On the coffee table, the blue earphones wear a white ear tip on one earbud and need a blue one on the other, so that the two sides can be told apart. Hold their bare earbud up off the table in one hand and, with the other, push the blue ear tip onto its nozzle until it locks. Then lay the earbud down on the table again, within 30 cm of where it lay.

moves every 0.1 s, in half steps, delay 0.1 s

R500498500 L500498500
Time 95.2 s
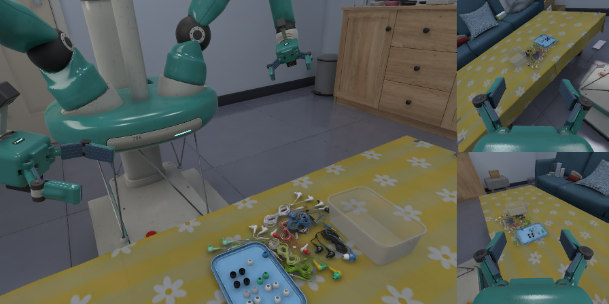C529 R450553335597525496496498400096e373478370 L543550463490540409407529524096e522459511

R512502503499498502500 L498502486502502501500
R532510508500496504492 L495510464504504502492
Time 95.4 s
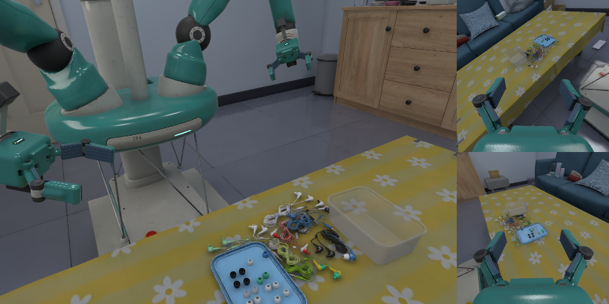C529 R450553335597525496496498400096e373478370 L543550463489541409407529524096e522459511

R551520513499494506500 L494520442505506504500
R563526516498492508488 L492526428506508505484
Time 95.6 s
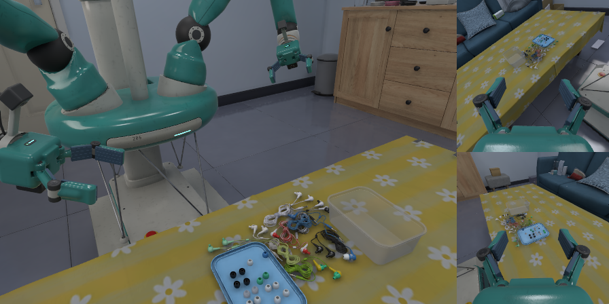C529 R455555336596527498498498400088e375478370 L542552458487542410408528526092e523460509

R568530516500490509500 L492530417507508503500
R568532516500490509487 L491532410507508503489
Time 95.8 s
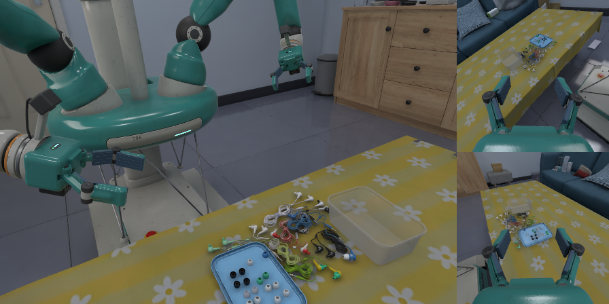C529 R462558338595530501502497400080e380480368 L541555449483544412408525530080e526461506

R569532519498492510500 L489534405506510505500
R569532519498492510487 L489538405506510505487
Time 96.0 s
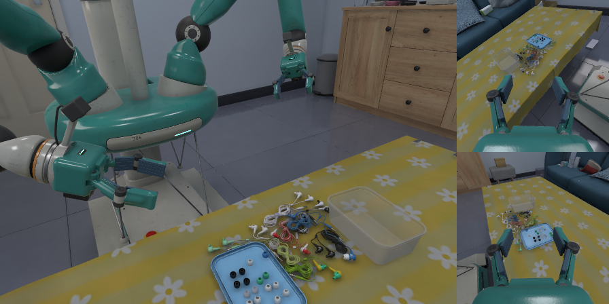C529 R470562340594534505506497400071e386482366 L540559438479546414409523534071e530464501

R568534516500490509500 L490540407508508506500
R566536515500490509488 L490540407509508504487
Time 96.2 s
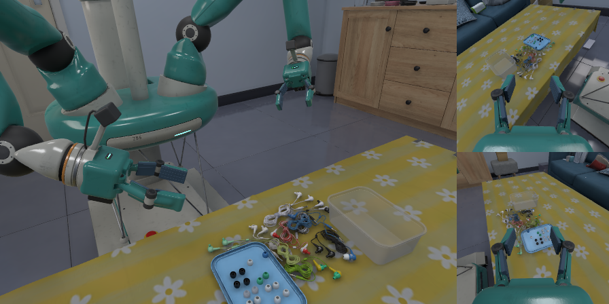C529 R478566342593537508510497400062e392485366 L539564428474548416410520539062e534467495

R563536516498492510500 L490540407507508503500
R563538516498492510488 L492544408507508503488
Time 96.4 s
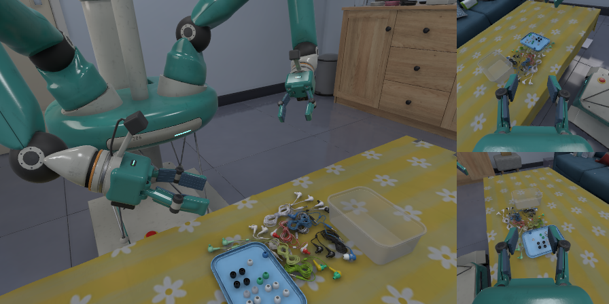C529 R485571343591540511513497401053e398488365 L538569417471550419411517542053e538471487

R561540515500492509500 L491548410506508505500
R559544514500490509487 L490550412506508505488
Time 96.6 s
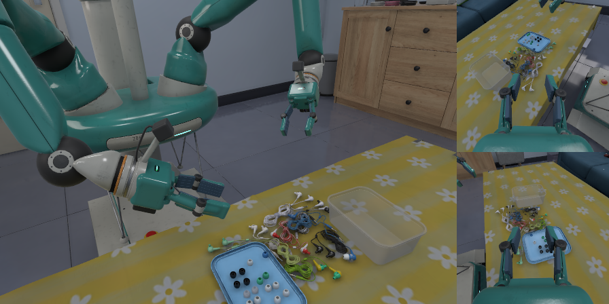C529 R492575345589544514517498401045e404492365 L537574407467552421412514546045e541476479

R557548515498490510500 L491552414507508503500
R555552515498492510489 L494558418507508503489
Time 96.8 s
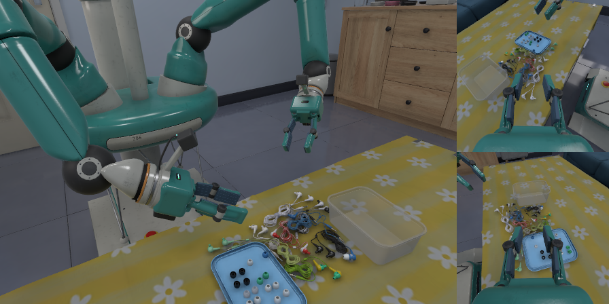C529 R499581347586547518521498402035e411497365 L535580398463553424414511549036e543482471

R547554513498492508500 L494562429506508505500
R540558510498492508500 L494562442506508505500
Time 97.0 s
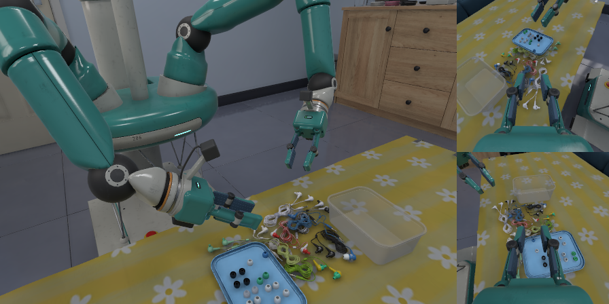C529 R505587348584550520524498403028e417502365 L535587389459555427415508553028e544489463

R529554509498492508500 L495556458507508503500
R519548507498492508500 L498550475507508503500
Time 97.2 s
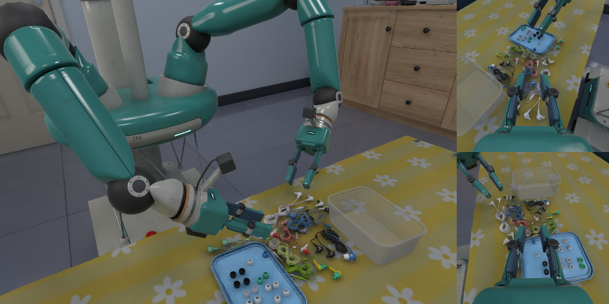C529 R509594349582553523528499404028e421509366 L534594383455556430417504556028e545497456

R508534502498494508500 L500538487505506503500
R502520501499494506500 L500524496504504502500
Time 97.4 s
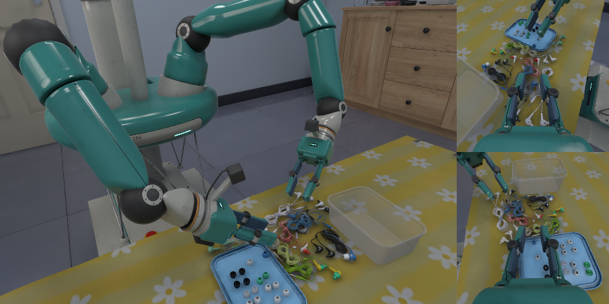C529 R510599350579556525531499405028e424514367 L534600381452557433419501559028e545503453

R499508502 L500510500502502501500
R499502502
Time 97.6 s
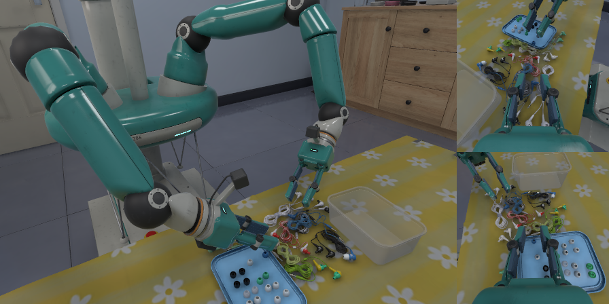C529 R511601350578557527533500406028e425517367 L534602380451557434420500560028e545506451

hold
hold
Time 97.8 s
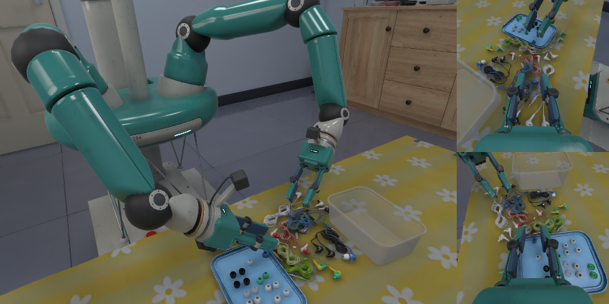C529 R511602350577557527533500406028e426518367 L534602380451557434420500560028e545507451

hold
hold
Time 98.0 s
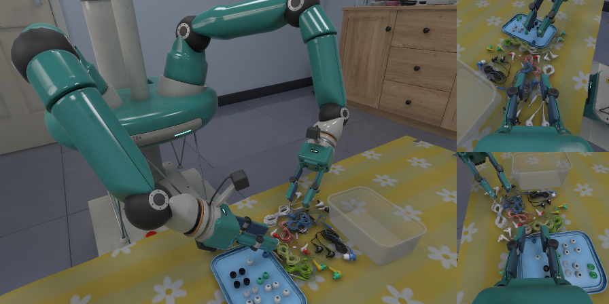C529 R511601350578557527533500405028e426518367 L534602380451557434420500560028e545507451

hold
hold
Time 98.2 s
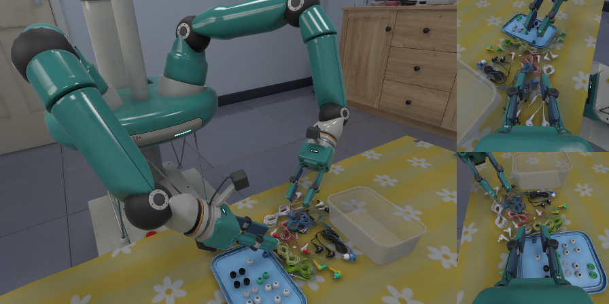C529 R511601350578557527533500405028e425518367 L534602380451557434420500560028e545506451

hold
R499496502
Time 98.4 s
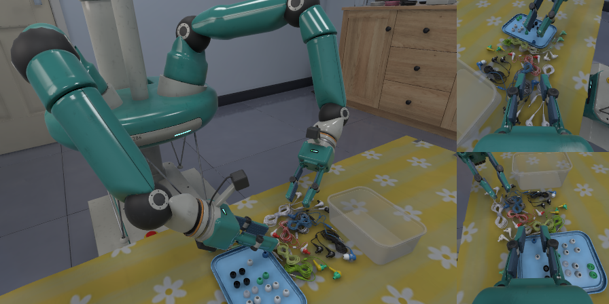C529 R511601350578557527533500405028e425518367 L534602380451557434420500560028e545506451

R499494502 L500494500
hold
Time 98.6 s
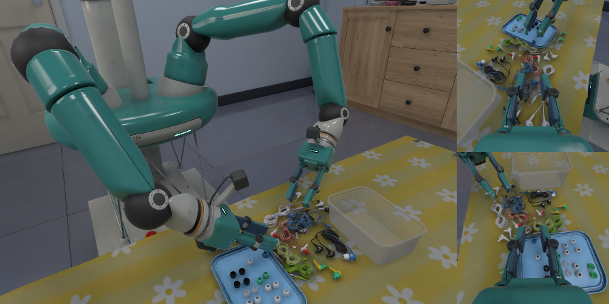C529 R511601350578557527533500405028e425517367 L534602380451557434420500560028e545506451

hold
hold
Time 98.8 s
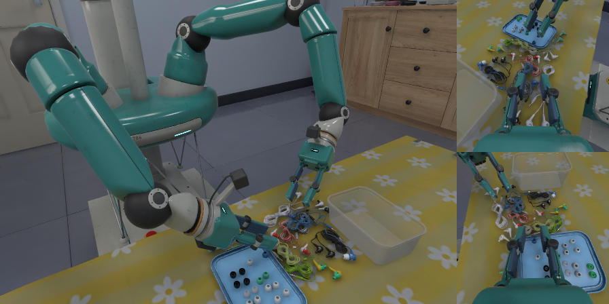C529 R511601350578557527533500405028e425517367 L534602380451557434420500560028e545506451

R500508500500500500489 L497508501500502500482
R501518498 L496520500
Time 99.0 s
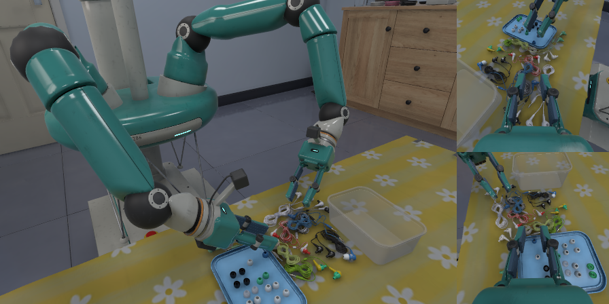C529 R511601350578557527533500405028e425517367 L534602380451557434420500560028e545506451

R499524497 L497526501
R498524499 L500522500
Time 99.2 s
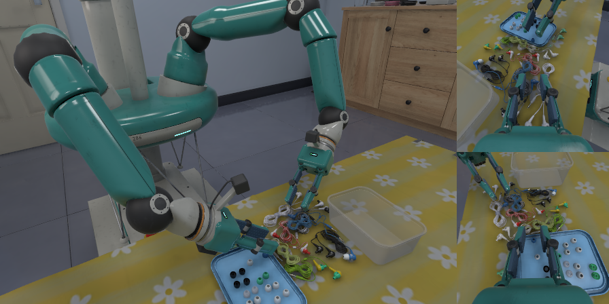C529 R511604350577557527533500406026e426519367 L533605380450557435420500560023e545508450

R500520500 L500520500
R500514500 L500516500
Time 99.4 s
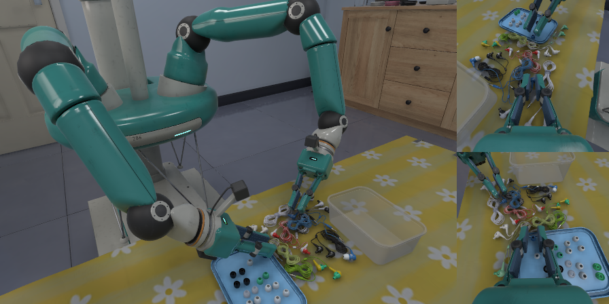C529 R511607349577557527533500406017e426522367 L533608380450557435420500560010e545511450

R500508500 L499510502
R499504502 L499504502
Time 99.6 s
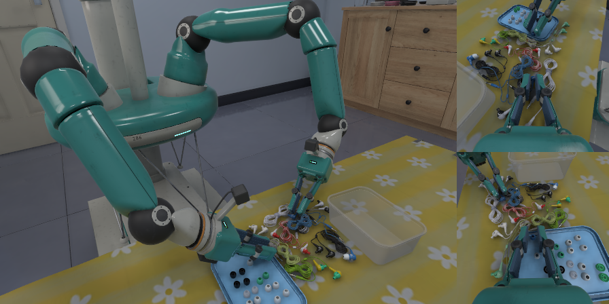C529 R511608349578557527533500405017e426524367 L533610380450557435420500560010e545513450

R500502500
hold
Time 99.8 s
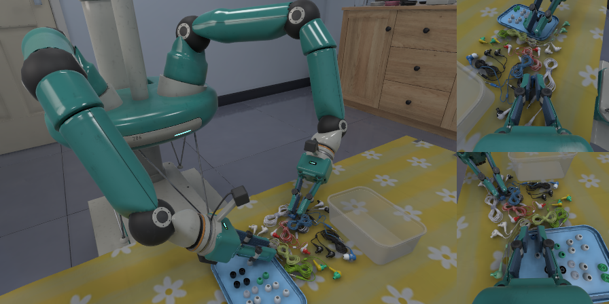C529 R511609349578557527533500405017e426525367 L533610380451557434420500560010e545514450

hold
R500496500500500500491 L499500502502500501490
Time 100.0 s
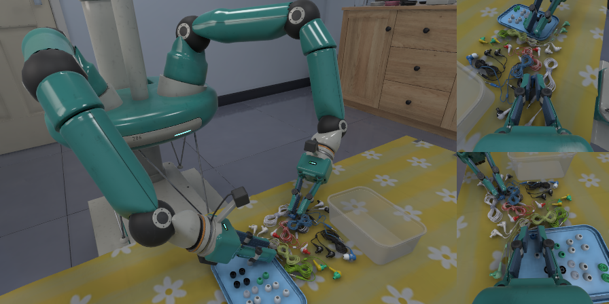C529 R511609349578557527533500406017e426526367 L533610380451557434420500560010e545514450

hold
hold
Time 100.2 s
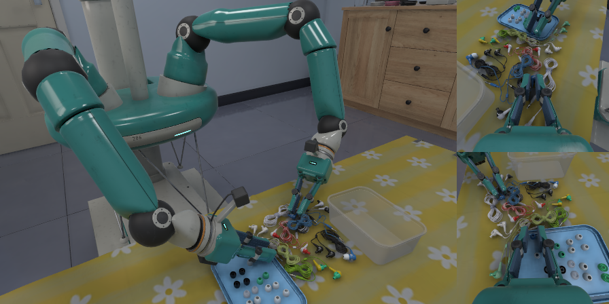C529 R511609349577557527533500406017e426526367 L533610380450557435420500560010e545514450

L499500502500500500500
hold
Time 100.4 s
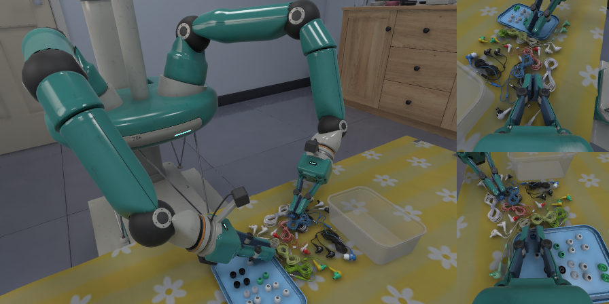C529 R511609349577557527533500406011e426526367 L533610380450557435420500560004e545514450

hold
hold
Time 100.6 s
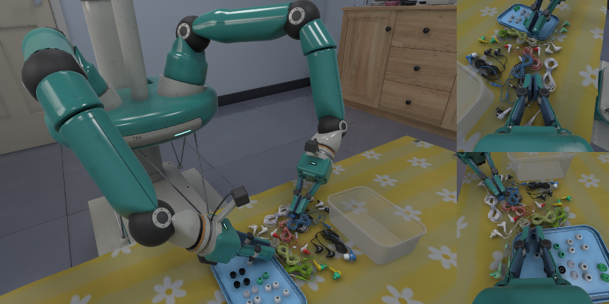C529 R511609349578557527533500406009e426526367 L533610380451557434420500560003e545514450

hold
hold
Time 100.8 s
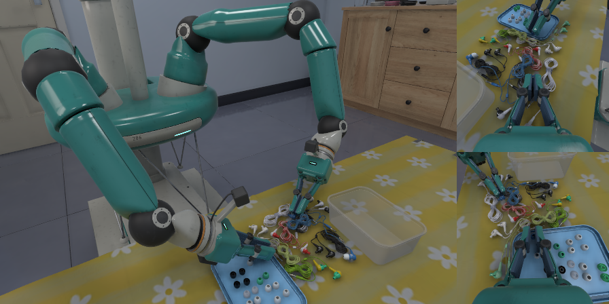C529 R511609349578557527533500406009e426526367 L533610380451557434420500560003e545514450

R499490502 L499492502
R499482502 L499484502
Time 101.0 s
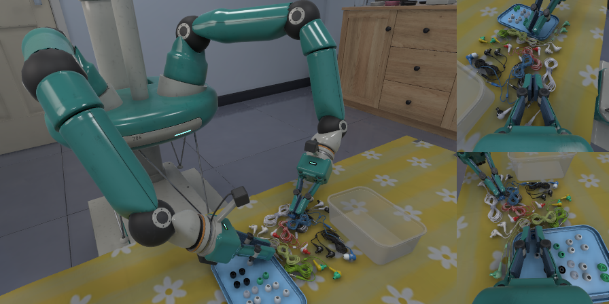C529 R511609349577557527533500405009e426526367 L533610380451557434420500560003e545514450

R501468503494500495500 L498480499
R501456507490498489500 L500480500
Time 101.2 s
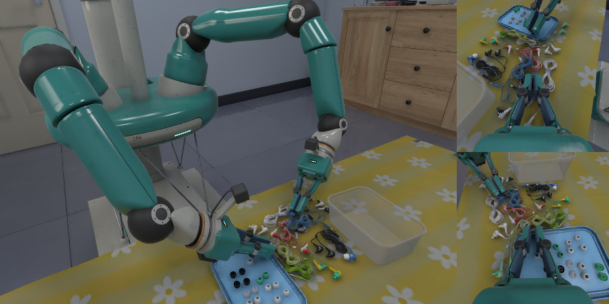C529 R511607349578557526533499405009e426524367 L533608380451557435420500560003e545513450

R500444518486496482500 L500482500503500508500
R501442531484496477500 L500482500508498517500
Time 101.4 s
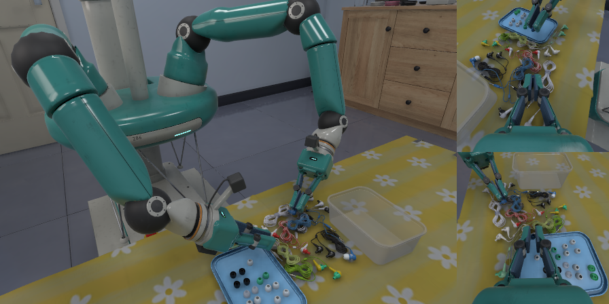C529 R511602350581554525533493406009e425519367 L533607380450557435420499560003e545511450

R502448547482494476500 L498480499513496524500
R504456557481494475500 L497480501516496527500
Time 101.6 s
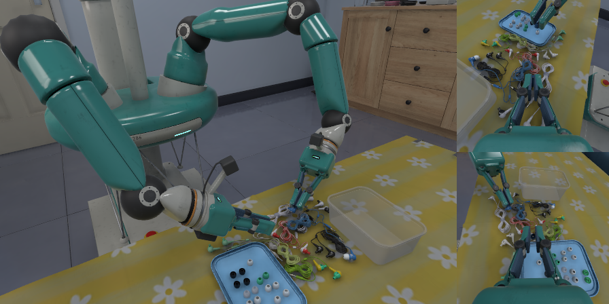C529 R511596355585548522534484407009e424513366 L533605380446556437420490559003e545511450

R506462562481494475500 L496482503517498530500
R508468563481496475500 L499482502516498532500
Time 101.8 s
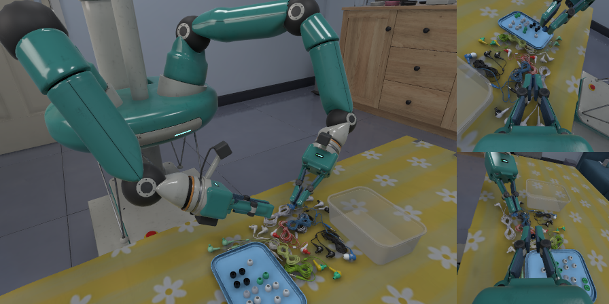C529 R511591361588542521534474409009e423508367 L533603380441554439421478557003e545512450

R512474565481496475500 L499482502516496532500
R513478566481494475500 L499482502517496530500
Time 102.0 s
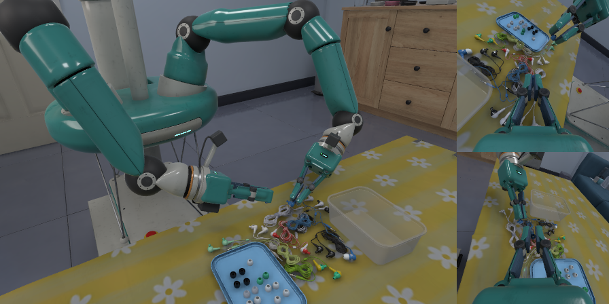C529 R512588368592535519532465412009e424506368 L533601380436550442424465555003e545514449

R519484564482494476500 L500482500517498530500
R526490558482496476500 L500480500516498532500
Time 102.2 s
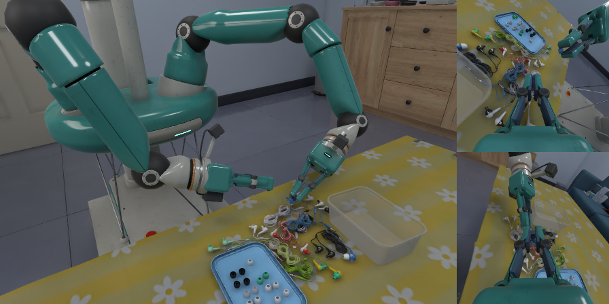C529 R514586375594528519530456416009e427505369 L533600380431546444428453551003e545516449

R530500540482496476500 L502482501515496529500
R527508522483496479500 L504482500514496526500
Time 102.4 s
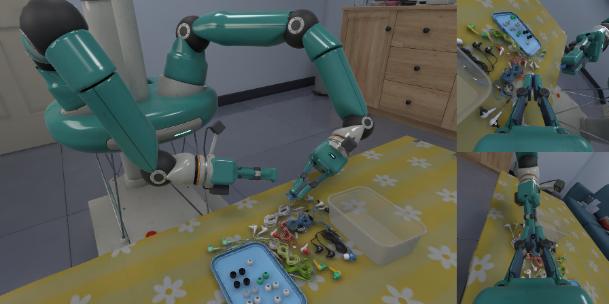C529 R517586381596521519527448419009e430507371 L533598380426541447434441547003e545519448

R519510507487496485500 L504486500510498520500
R511506501492498489500 L503490499507498514500
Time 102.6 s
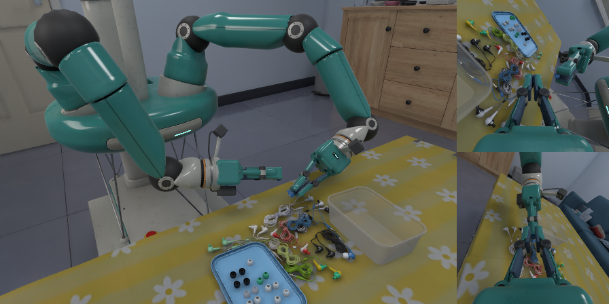C529 R520587383597515519524441423009e433512372 L534596380423537448439433543003e545522448

R503500499496500494500
L500496500
